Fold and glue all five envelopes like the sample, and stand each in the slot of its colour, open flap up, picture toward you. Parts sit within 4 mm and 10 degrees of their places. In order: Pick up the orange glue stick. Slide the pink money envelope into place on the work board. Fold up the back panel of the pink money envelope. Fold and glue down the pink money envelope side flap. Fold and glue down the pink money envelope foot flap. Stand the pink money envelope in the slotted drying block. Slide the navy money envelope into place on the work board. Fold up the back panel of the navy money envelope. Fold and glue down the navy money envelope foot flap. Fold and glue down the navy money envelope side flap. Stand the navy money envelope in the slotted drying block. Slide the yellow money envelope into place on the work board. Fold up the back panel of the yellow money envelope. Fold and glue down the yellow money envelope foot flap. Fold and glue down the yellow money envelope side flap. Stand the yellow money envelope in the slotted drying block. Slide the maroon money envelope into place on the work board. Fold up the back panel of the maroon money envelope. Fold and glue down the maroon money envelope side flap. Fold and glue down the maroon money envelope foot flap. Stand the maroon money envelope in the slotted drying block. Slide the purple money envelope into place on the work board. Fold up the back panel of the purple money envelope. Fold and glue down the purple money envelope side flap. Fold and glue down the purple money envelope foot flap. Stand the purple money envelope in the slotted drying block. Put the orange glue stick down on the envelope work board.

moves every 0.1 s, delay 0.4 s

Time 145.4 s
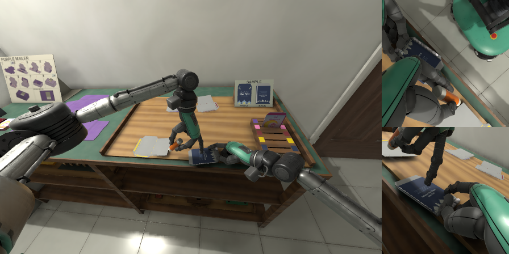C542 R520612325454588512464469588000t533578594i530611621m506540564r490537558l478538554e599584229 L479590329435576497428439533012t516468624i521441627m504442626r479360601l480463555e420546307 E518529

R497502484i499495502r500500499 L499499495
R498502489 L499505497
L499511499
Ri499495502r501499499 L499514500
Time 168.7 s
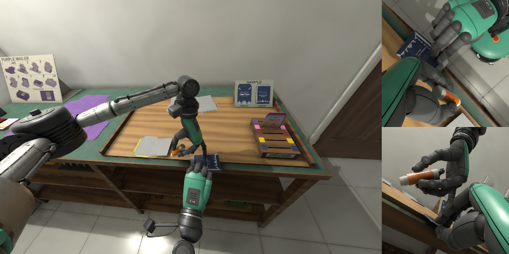C542 R498607315521550584513413548000t515536623i522549625m506551624r490540564l479539557e554607212 L481593326437577497426441533012t516468624i521441627m504442626r478359600l480463555e419548306 E518529

R501491500 L483470505e489476499
R501482500m498480487r500501497l500500498 L472478508e480478494
R500471500 L466483509e476483490
R500462500 L465485509e477489489
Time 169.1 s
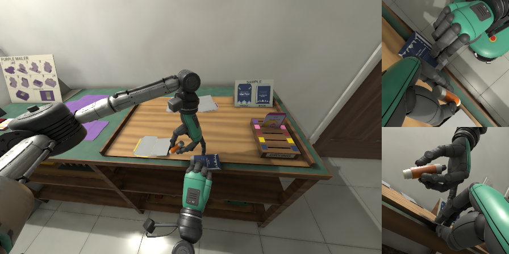C542 R498606315521549585512413547000t515537623i523549625m506551624r490540561l479540555e555607212 L480587326435576497428439533012t516468624i521441627m504442626r476360601l480463555e419546306 E518529

R500470499t506535481m498480487r500501498l500501499 L475490506
R500486500 L489496503
hold
Ri494480489r499501499l500501499
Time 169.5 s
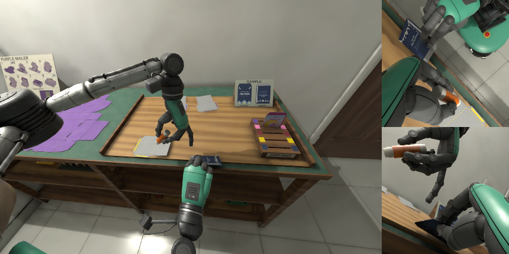C542 R498596315521550584513413549000t514539622i523549625m506550624r490541558l479540553e554607212 L468578328435576497428439533012t516468624i521441627m504442626r476361601l480463555e412537304 E518529

hold
R505488501498498504500
R512472504495495510500
R517462506493493514500
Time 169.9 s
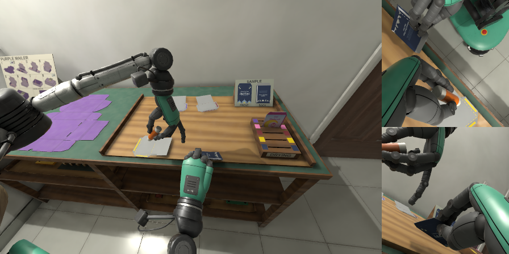C542 R498590315521550584513414549000t515539622i523549625m506550625r490542557l478541552e553607213 L463576330435576497428439533012t516468624i521441627m504442626r476361601l480463555e408535302 E518529

R518459506492492515500e501498505
R518459506492492515500t505534482m498479486e502497513
R518460506493492515500e508495525
R517464506493492514500e517493534 L502501500501500498500
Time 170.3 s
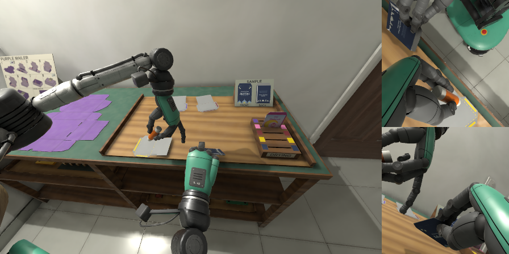C542 R501583316512556582518418554000t515539622i524549625m506550625r490542556l478541551e553607212 L464576330434575496428439533012t516468624i521441627m504442626r476361601l480463555e408535302 E518529

R517468507492492514500e523489538 L506501500502500494500
R518475507492492514500e525487532 L508501499503500491500
R519482507492492514500e526488522 L509502499503500491500
R519489507492492515500e526489514 L509502499503501491500
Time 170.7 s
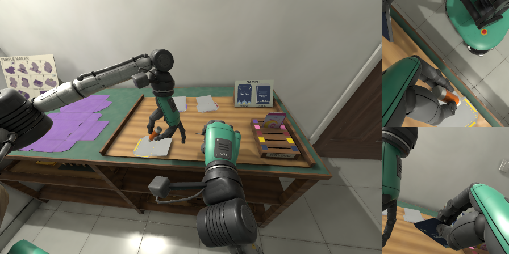C542 R508567319489565575528429565000t515539622i524549625m506550625r490542556l478541551e555606218 L464576330435576497428439533012t516468624i521441627m504442626r476361601l480463555e408535302 E518529

R520494508492492515500e522492506 L508501499503501491500
R520497508492492515500e515495501 L508501499504500491500
R520497508492492515500e510497499 L508502500504500491500
R520497508492492514500t505533482m498479485e508497500 L508502500503500491500
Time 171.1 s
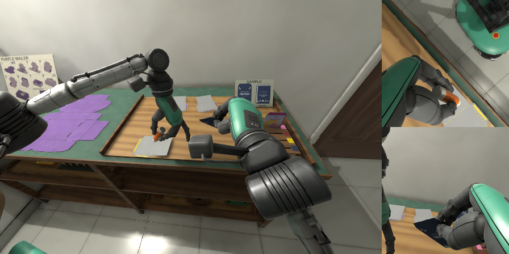C542 R515557322467568565533444576000t515539623i524549625m506550625r490542556l478541551e565602231 L467577330444583500421447531012t516468624i521441627m504442626r476361601l480463555e406536301 E518529

R520498509492492514500 L508502499503501491500
R520498509492492515500 L508502499503501491500
R520498508492493515500 L508502499503500491500
R520498508492493514500 L508502499503500490500
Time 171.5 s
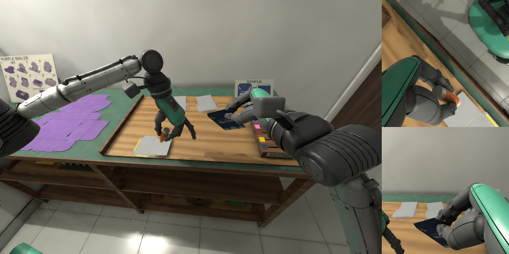C542 R523555324445565552535461585000t515539623i524549625m506550625r490542556l478541551e572599232 L471578330455589505415456529012t516468624i521441627m504442626r476361601l480463555e402537298 E518529

R520498509492492514500 L508502499503501490500
R522499509492492515500 L508502500503501491500
R524499508492493515500 L509502500503500491500
R532501506493494512500 L508503499503500491500
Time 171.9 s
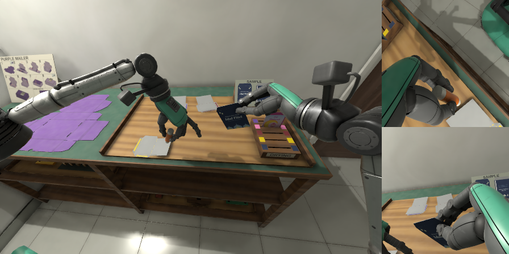C542 R530554327427557538531478593000t515539622i524549625m506550625r490542556l478541551e575598233 L475579330467594509410466528012t516468624i521441627m504442626r476361601l480463555e399538296 E518529

R543502503495495510500 L508502499503500491500
R550504499497496506500m498478484 L508502499503501491500
R552507496498498503500 L508502499503501491500
R550511494 L508502499503500491500
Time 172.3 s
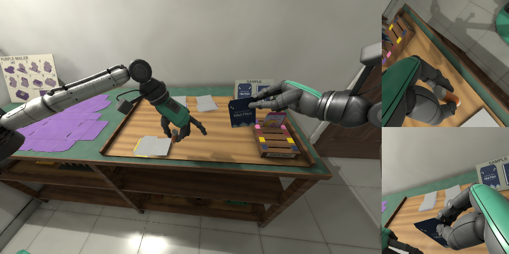C542 R540553330412543523523495597000t515539623i524549625m506550625r490542556l478541551e577596235 L480581330481597514406477527012t516468624i521441627m504442626r476361601l480463555e396539293 E518529

R547517494 L508503499503500491500
R536530496 L505502500503500494500
R522542498e494509486
R509534499
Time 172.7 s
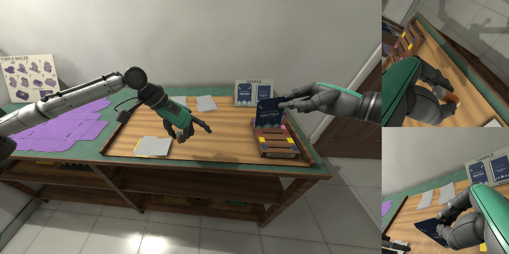C542 R561555329408536517519501598000t515539623i524549625m506550625r490542556l478541551e583593235 L483582330494598518405489527012t516468624i521441627m504442626r476361601l480463555e393540290 E518529

R502515500
R500503500 L500499499
hold
hold
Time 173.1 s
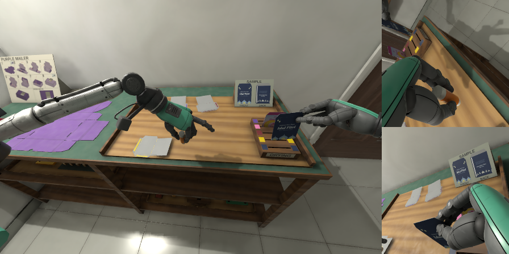C542 R574569328408536517519501598000t515539623i524549625m506550625r490542556l478541551e585594229 L486583330500598522404494527012t516468624i521441627m504442626r476361601l480463555e391541288 E518529

L500500500
hold
R500498499
hold
hold
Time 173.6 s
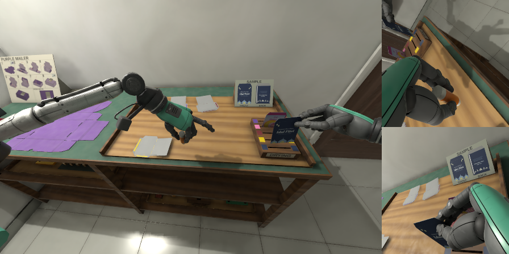C542 R574571328408536517519501598000t515539623i524549625m506550625r490542556l478541551e584595228 L486582330500598522404494527012t516468624i521441627m504442626r476361601l480463555e391541288 E518529

Rt505532483i493479488m498478483
hold
R501502500
R504507499503501500500
R506512499504502500500
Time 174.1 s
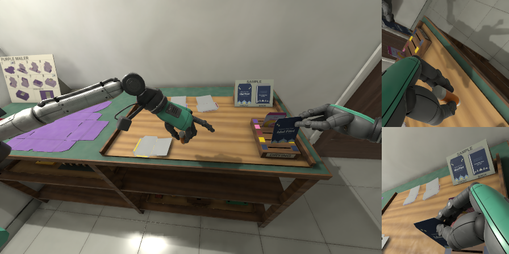C542 R574570328408536517519501598000t515539623i524549625m506550625r490542556l478541551e584595228 L486583330500598522404494527012t516468624i521441627m504442626r476361601l480463555e391541288 E518529

R504512499
R502508500
hold
hold
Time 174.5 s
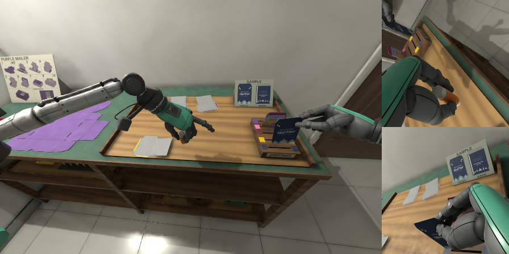C542 R575572328409536518519499598000t515539623i524549625m506550624r490542556l478541551e584596227 L486583330500598522404494527012t516468624i521441627m504442626r476361601l480463555e391541288 E518529

hold
R500502499501500501500
R500505499501500502500
R499506500501500502500
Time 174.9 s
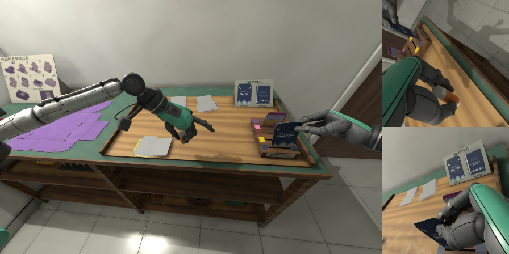C542 R576575328409536520520497598000t515539623i524549625m506550624r490542556l478541551e582597226 L486583330500598522404494527012t516468624i521441627m504442626r476361601l480463555e391541288 E518529

R499505500
R500504500
R500503500
hold
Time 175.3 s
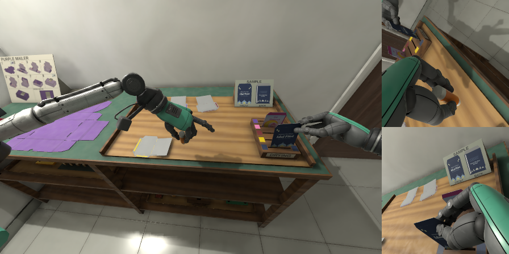C542 R576577327408534520520497598000t515539623i524549625m506550624r490542556l478541551e581598225 L486583330500598522404494527012t516468624i521441627m504442626r476361601l480463555e391541288 E518529

hold
hold
R499501500500499499500
R497502500
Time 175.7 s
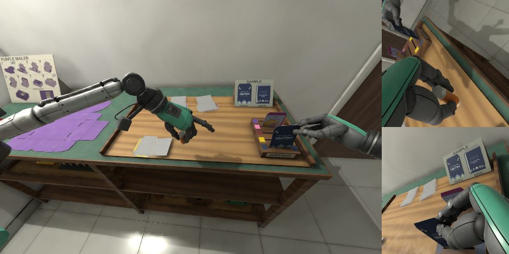C542 R576579328408533520520496598000t515539623i524549625m506550624r490542556l478541551e581598225 L486583330500598522404494527012t516468624i521441627m504442626r476361601l480463555e391541288 E518529

R498502500t504532484m498477483
R501503500500500502500
R505508500501500506500
R507512499501500508500
R507513499501500508500
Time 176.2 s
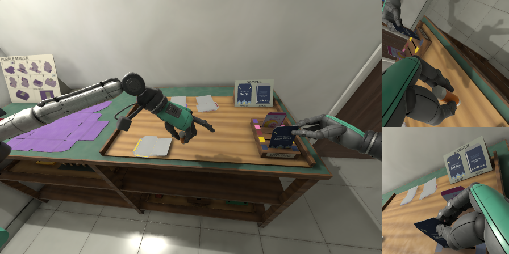C542 R575579328408534520519496598000t515539623i524549625m506550624r490542556l478541551e581598225 L486583330500598522404494527012t516468624i521441627m504442626r476361601l480463555e391541288 E518529

R506511499501500507500
R504509499500500505500
R501506500
R500503500500500500500
